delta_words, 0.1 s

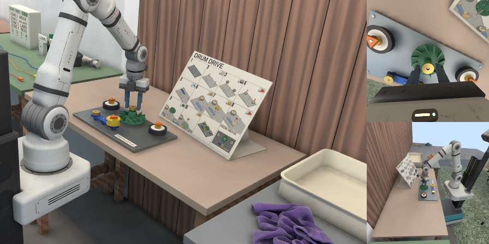R -139 635 1596, 0 100 0, 97 0 -26, 39. Camera 706, 4 39 92, 99 -11 0

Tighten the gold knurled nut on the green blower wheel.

R right 0 ccw 30
